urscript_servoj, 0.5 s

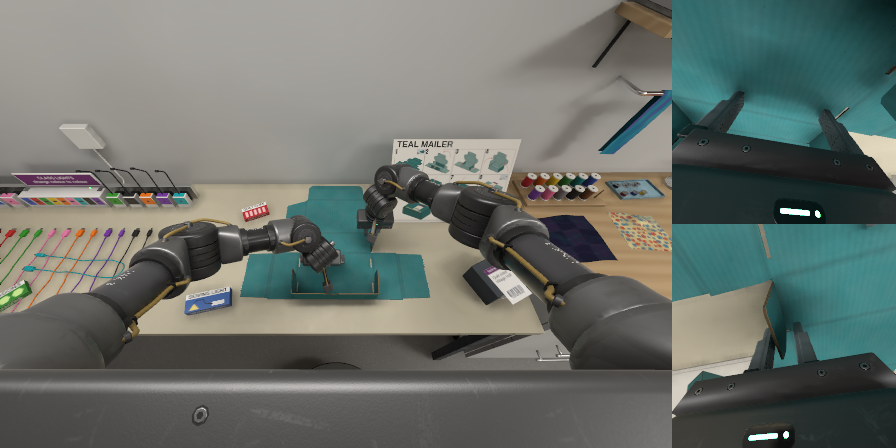R joints 61 7 -84 46 -64 -27 122, 603 -122 47, 14 -1 -99, 1 100 -1, 26. L joints 51 8 -91 75 -53 -53 139, 508 42 18, 39 0 -92, 0 100 0, 105. Torso joints 941. Base. Head 0 55. Camera 118 1 786, 58 0 -82, 0 -100 0
servoj([1.0649, 0.1165, -1.4605, 0.8091, -1.1148, -0.4646, 2.1244]) # right
rq_move(195) # right
servoj([0.8935, 0.1432, -1.5917, 1.3058, -0.9307, -0.9331, 2.4207]) # left
rq_move(12) # left
set_torso([0.941])
set_base([0.000, 0.000, 0.0000])
set_head([0.0006, 0.9608])

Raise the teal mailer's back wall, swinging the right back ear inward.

servoj([1.0662, 0.1088, -1.4631, 0.7885, -1.1083, -0.4576, 2.1127]) # right
rq_move(225) # right
servoj([0.8878, 0.1362, -1.6113, 1.2677, -0.8884, -0.9048, 2.3883]) # left
rq_move(11) # left
set_torso([0.940])
set_base([0.000, 0.000, 0.0002])
